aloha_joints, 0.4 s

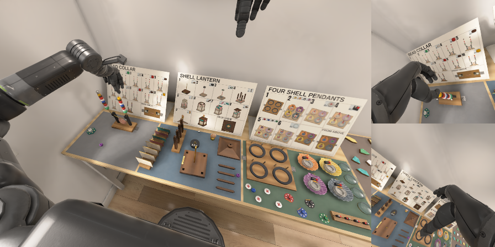R joints 128 15 -78 83 -91 102 -112, 437 -1 579, 0 0 -100, 100 0 0, 96, tips 15 -12 123, 21 106 124, 4 106 125, -13 107 122, -28 104 102. L joints 78 73 -71 96 60 -72 48, 515 464 275, 0 0 -100, -92 -39 0, 23, tips 15 -28 124, 24 -66 125, 6 -66 125, -10 -40 66, -22 -39 59. Torso joints 349. Base. Head 15 49. Camera 71 22 657, 63 17 -76, 25 -97 0
[1.364, 1.270, -1.234, 1.672, 1.054, -1.249, 0.835, 0.24, 0.015, -0.028, 0.124, 0.024, -0.066, 0.125, 0.006, -0.066, 0.125, -0.010, -0.040, 0.066, -0.022, -0.039, 0.059, 2.234, 0.253, -1.370, 1.445, -1.587, 1.775, -1.951, 1.00, 0.015, -0.012, 0.123, 0.021, 0.106, 0.124, 0.004, 0.106, 0.125, -0.013, 0.107, 0.122, -0.028, 0.104, 0.102, 0.349, 0.000, 0.000, 0.000, 0.258, 0.856]

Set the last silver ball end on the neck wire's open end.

[1.343, 1.080, -1.255, 1.768, 0.908, -1.401, 1.120, 0.24, 0.016, -0.027, 0.125, 0.024, -0.066, 0.125, 0.006, -0.066, 0.126, -0.010, -0.040, 0.066, -0.021, -0.039, 0.059, 2.235, 0.251, -1.369, 1.443, -1.587, 1.775, -1.951, 1.00, 0.015, -0.012, 0.123, 0.021, 0.106, 0.124, 0.004, 0.106, 0.125, -0.013, 0.107, 0.122, -0.028, 0.104, 0.102, 0.348, 0.000, 0.000, 0.000, 0.257, 0.855]
